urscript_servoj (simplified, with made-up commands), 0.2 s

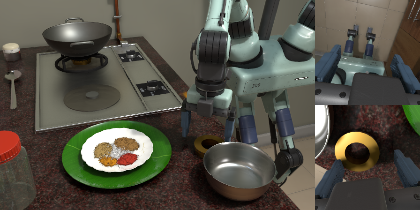R joints 27 34 -6 61 -9 68 9, 398 -505 31, 1 0 -100, -64 -77 -1, 94. L joints -50 19 -4 76 -18 93 45, 295 -25 283, 0 0 -100, 0 -100 0, 94. Torso joints 291. Camera 979 -815 485, -83 26 -50, 30 95 0
right: servoj([0.4782, 0.5867, -0.1077, 1.0691, -0.1622, 1.1838, 0.1514])
right: rq_move(1)
left: servoj([-0.8672, 0.3371, -0.0667, 1.3321, -0.3202, 1.6271, 0.7847])
left: rq_move(0)
set_torso([0.291])

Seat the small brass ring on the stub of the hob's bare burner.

right: servoj([0.4838, 0.6107, -0.1089, 1.0693, -0.1629, 1.1663, 0.1513])
right: rq_move(109)
left: servoj([-0.8682, 0.3456, -0.0664, 1.3214, -0.3204, 1.6314, 0.7854])
